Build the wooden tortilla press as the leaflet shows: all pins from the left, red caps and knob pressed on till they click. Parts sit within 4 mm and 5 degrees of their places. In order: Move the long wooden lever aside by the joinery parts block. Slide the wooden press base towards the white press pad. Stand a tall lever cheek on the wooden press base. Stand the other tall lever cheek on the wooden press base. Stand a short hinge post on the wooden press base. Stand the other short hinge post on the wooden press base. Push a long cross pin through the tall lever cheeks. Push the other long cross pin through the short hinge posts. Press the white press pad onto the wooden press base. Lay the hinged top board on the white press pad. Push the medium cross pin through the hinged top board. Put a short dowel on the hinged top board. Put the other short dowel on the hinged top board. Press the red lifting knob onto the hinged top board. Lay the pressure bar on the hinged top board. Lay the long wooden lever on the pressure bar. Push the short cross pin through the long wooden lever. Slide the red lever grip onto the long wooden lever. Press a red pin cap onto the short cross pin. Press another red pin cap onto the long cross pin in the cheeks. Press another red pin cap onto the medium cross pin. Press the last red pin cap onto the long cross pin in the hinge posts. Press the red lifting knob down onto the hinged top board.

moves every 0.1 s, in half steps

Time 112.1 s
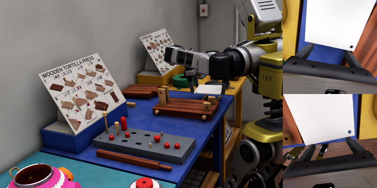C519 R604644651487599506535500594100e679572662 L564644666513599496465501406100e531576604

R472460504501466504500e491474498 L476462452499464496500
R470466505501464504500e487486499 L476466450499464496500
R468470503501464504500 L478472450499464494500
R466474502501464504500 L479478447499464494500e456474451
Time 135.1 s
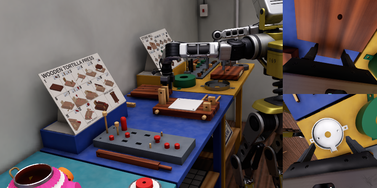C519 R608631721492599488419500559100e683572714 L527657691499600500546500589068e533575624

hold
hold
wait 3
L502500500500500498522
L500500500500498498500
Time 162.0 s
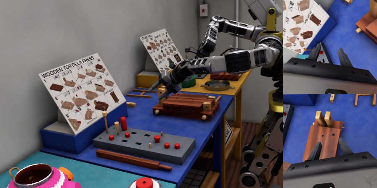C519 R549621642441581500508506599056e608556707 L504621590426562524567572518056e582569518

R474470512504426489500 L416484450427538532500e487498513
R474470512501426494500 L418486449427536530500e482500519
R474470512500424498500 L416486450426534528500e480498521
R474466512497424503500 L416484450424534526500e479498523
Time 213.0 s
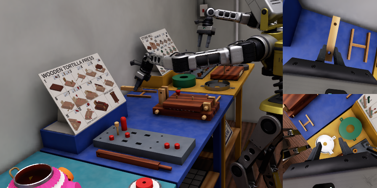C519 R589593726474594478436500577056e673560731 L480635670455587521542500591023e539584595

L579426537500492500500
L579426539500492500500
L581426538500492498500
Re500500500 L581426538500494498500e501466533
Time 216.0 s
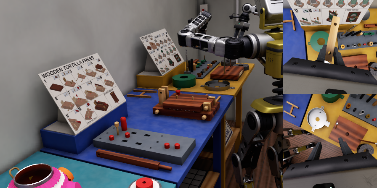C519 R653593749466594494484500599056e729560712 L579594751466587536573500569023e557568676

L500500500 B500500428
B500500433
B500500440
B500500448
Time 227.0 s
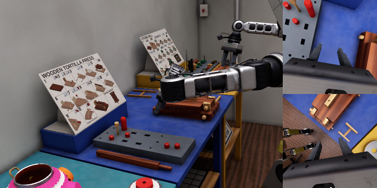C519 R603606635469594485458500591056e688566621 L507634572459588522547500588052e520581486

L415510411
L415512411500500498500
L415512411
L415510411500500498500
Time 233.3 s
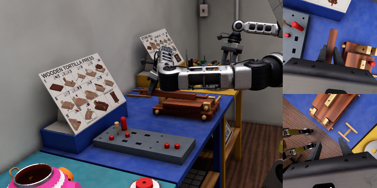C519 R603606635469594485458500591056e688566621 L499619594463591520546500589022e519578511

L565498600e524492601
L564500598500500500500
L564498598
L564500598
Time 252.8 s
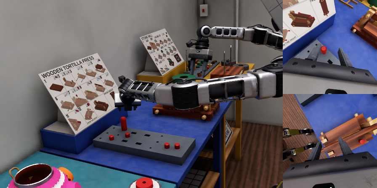C519 R559606608477594475426500568056e643566628 L472625563487568573599507511056e528581471

L501500506
hold
hold
hold
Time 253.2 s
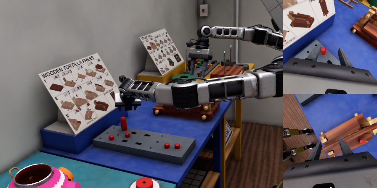C519 R560606608477594475427500568056e643566628 L472625564487568572599507511056e528581472

L486512493505486495500
L473526488510472491500
L471536490508474492500
L479534499507482494500
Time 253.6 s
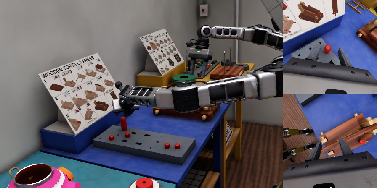C519 R560606608477594475426500568056e643566628 L467630562480565573597502525056e528583471

L490522502
L496508501
L498500500500500500500
hold
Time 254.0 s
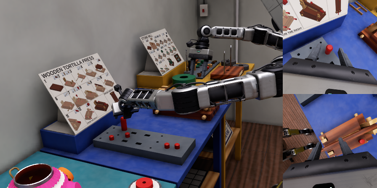C519 R560606608477594475426500568056e643566628 L466633563478564574596500529056e528585472

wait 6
R500500502
hold
hold
R502500500
hold
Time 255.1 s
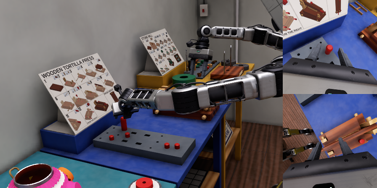C519 R560606609477594475426500568056e644566628 L466633563478564574596500529056e528585472

L500502502
L500516508
L497530515
L496540519500498500500
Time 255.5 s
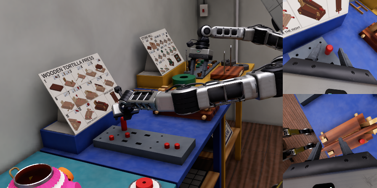C519 R560606609477594475426500568056e644566628 L466636564478564574596500528056e528587474

L494544520
L495538515
L496524511
L499512504
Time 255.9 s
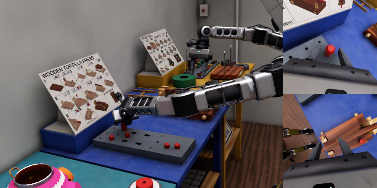C519 R560606609477594475426500568056e644566628 L465644568477564573596500529056e529591480

hold
hold
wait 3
L500498500
hold
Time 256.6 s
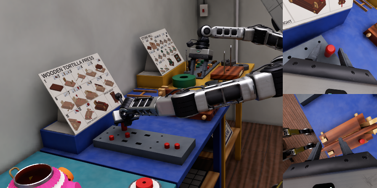C519 R560606609477594475426500568056e644566628 L465644568477564573596500529056e529592480

hold
hold
L500500500500500500460
L500500500500500500460
L500500500500500500460
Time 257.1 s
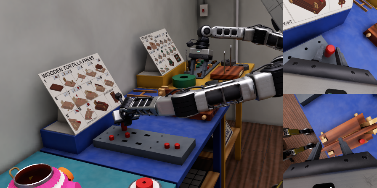C519 R560606609477594475426500568056e644566628 L465644568477564573596500529026e529592480

L500500500500500500474
hold
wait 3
R500500500500500500484 L500486500
L500472500
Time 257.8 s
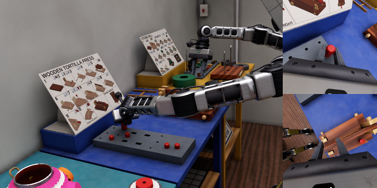C519 R560606609477594475426500568042e644566628 L465643568477564573596500529026e529591479

L500466500e497476495
L502464501498502500500e495472497
L524456507494508510500
L550454511490514519500
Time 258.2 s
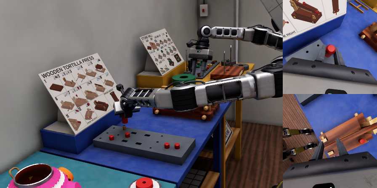C519 R560606609477594475426500568040e644566628 L468633569477565572597506526026e528585477

L580462516486520530500
L600476522484526537500
L611484525481532540500
L613488527479532540500
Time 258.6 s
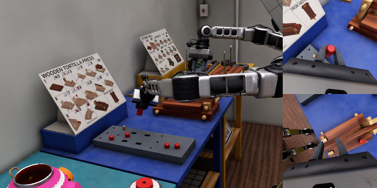C519 R560606609477594475426500568040e644566628 L489628573473567569594534504026e528575470

L613490527479532540500e502464508
L613490527478532538500e500472518
L611492525478532538500e499480529
L611494525478532538500e499480539
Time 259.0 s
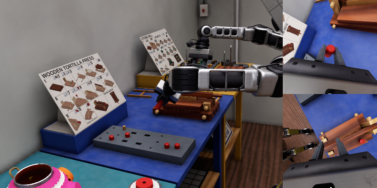C519 R560606609477594475426500568040e644566628 L514626579469569565578558476026e529569473

L611496527476534538500
L611498527476534538500
L611500527476532537500
L611500525476532537500e515466591
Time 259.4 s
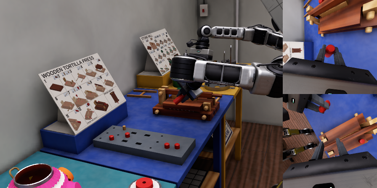C519 R560606609477594475426500568040e644566628 L538626584464571560550569448026e529564487

L613500525473534535500e526462601
R497500503500502500500 L613500525473534535500e538460608
R485500514501516498500 L611502525473534535500e551462613
R470502528503534493500 L611502525473534533500e565464612
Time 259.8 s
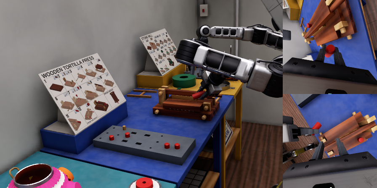C519 R558606611476594477432501574040e643565627 L562626590460572556515565426026e537555510

R453504544504554493500 L613502525472534531500
R444510552506568492500 L613500525472534531500
R448524551505574495500 L611500527472534531500
R455542545504574499500 L609504526470534532500
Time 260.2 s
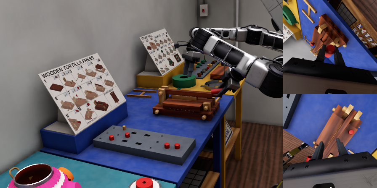C519 R547610621474596492476501597040e634564622 L586626595456574551481548414026e555550531

R462558540504576501500e475510481 L602520523469536532500
R469570532503576505500 L585534519470536532500e585524562
R472580529504574509500 L544544512482524519500e540546540
R473586527502568510500 L508546508493510506500e501554520
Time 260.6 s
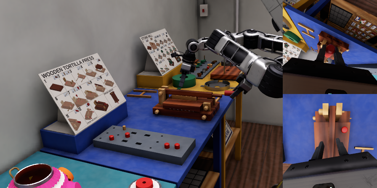C519 R540625628471595510530499595040e629568618 L600634599452574547456527414026e571555544

R477574518502546508500 L493530504498502500500e492536508
R486554510501524506500 L496510501e497514503
R497528505
R500510502500502500500
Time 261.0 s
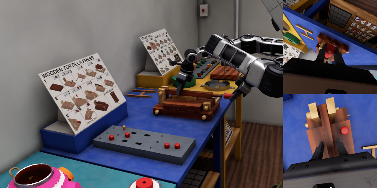C519 R538635630470594516546500589040e626574616 L600636599452574547456526414026e570559545

hold
R500500500500500500500
R500500500500500500460
hold
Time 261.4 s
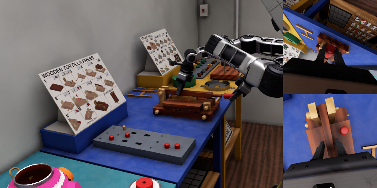C519 R538635630470594516546500589022e626574616 L600636599452574547456526414026e570559545

hold
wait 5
L500502500
hold
hold
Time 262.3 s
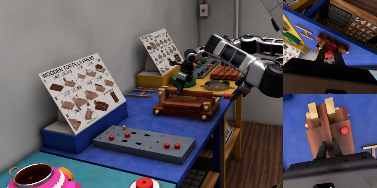C519 R538635630470594516546500589022e626574616 L599637599452574547456526414026e570559545

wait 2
L498502499498502500500
L494502499
L490500502
L491500506
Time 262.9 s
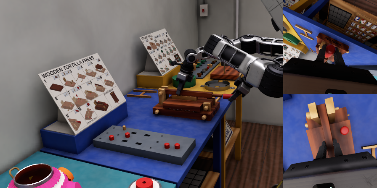C519 R538635630470594516546500589022e626574616 L598637599453574547455526414026e569559545

L489500507
L489500505
L491500504
L489500507
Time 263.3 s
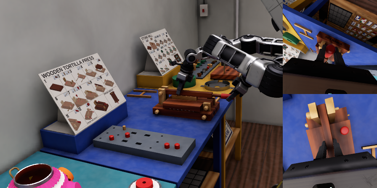C519 R538635630470594516546500589022e626574616 L596637600452574547455526414026e568559544

L489500507
L489500505
L491500504
L491500504
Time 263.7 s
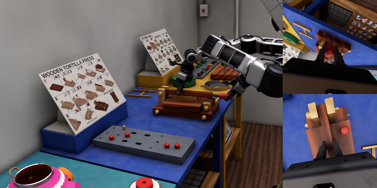C519 R538635630470594516546500589022e626574616 L594637601453574547455526414026e567559544

L489500507
L489500507
L489500505
L491500504
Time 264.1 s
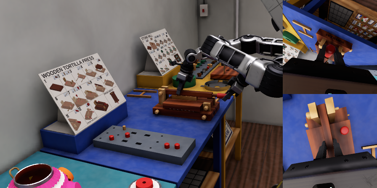C519 R538635630470594516546500589022e626574616 L592637603453574547455526414026e566559543

L491500504
L489500507
L489500507
L489500505
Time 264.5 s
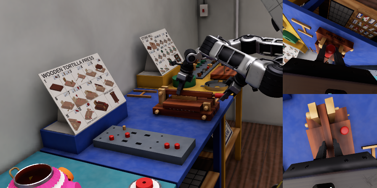C519 R538635630470594516546500589022e626574616 L589637604453574547455526414026e565559542

L491500504
L491500506
L489500507
L489500505
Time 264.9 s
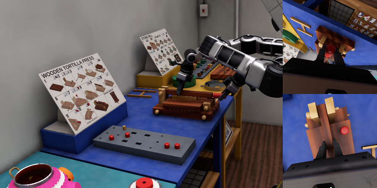C519 R538635630470594516546500589022e626574616 L587637605453574547455526414026e564560542

L493500504
hold
L500500500
hold
hold
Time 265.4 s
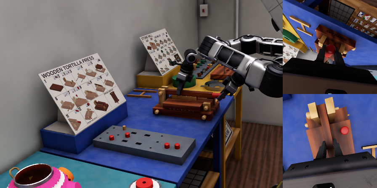C519 R538635630470594516546500589022e626574616 L586637606453574547455526414026e563560542

R500500500500500502518 L500500500500500500512
hold
R500498500500500500500
hold
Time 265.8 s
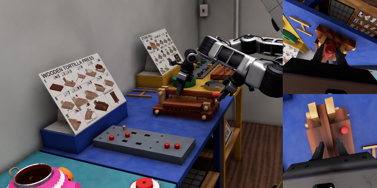C519 R538635630470594516546500589040e626574616 L586637606453574547455526414038e563560542

hold
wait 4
R500502500500500500511 L513478487500498498500
L522458472501498496500
R500500500 L506448464504494489500
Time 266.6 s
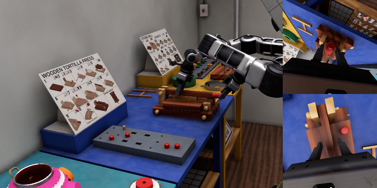C519 R538635630470594516546500589051e626574616 L588634604453575547456526414038e563557540

R500496500 L476450460507488478500
R502478500 L442458456510484463500
R505456495502498500500 L421468453512478454500e396494383
R503450485508482498500 L410474451513474450500
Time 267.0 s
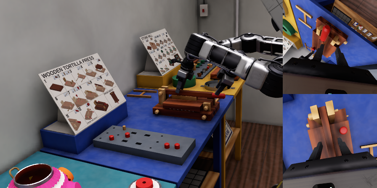C519 R538630630470594516545499589051e627571617 L578623593467582548475541412038e546553523

R500460475514462499500 L411476453510474448500
R493482469520444497500 L410478451507474449500
R489502463526432496500 L408478452505474450500
R486512460530428497500 L409476454504474448500
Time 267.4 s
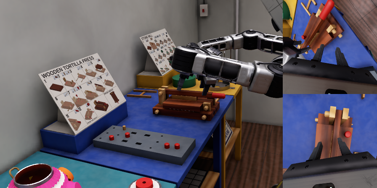C519 R537626623465592517509485598051e628569618 L559618583490587549510549414038e531559493

R485512460532428497500e497496497 L408476452502474448500
R485514462534428496500e492494494 L410474451498472449500
R485512460534430496500 L411474453496472449500
R486514460536430496500 L411474453494474450500
